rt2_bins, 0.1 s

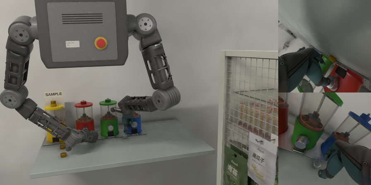R 411 -180 55, 0 1 -100, 98 -18 0, 30, tips 15 16 124, 15 77 125, 6 44 74, -10 40 66. L 396 43 56, 100 8 1, -8 90 42, 29, tips 12 -15 124, 15 -76 126, 7 -44 74, -10 -40 66. Base. Camera -1067 -79 572, 97 -12 -19, -13 -99 -3

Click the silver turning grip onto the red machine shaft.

0 132 128 129 128 127 128 176 128 128 128 128 128 128 128 128 128 128 128 128 130 128 128 128 128 128 216 128 127 128 128 128 128 128 128 128 128 128 128 128 128 128
